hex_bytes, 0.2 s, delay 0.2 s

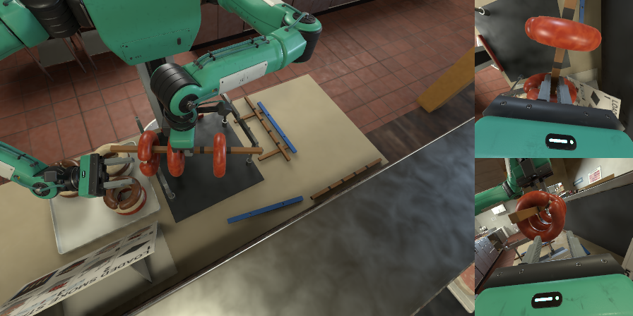R -254 592 269, 98 -10 15, 16 16 -97, 50. L -89 525 307, -1 100 0, 3 0 -100, 13. Base. Camera 864, 6 88 48, 100 -7 0

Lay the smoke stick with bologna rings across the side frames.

7287A07898965497168CE8097F67FC80F806B9FFFF800800800
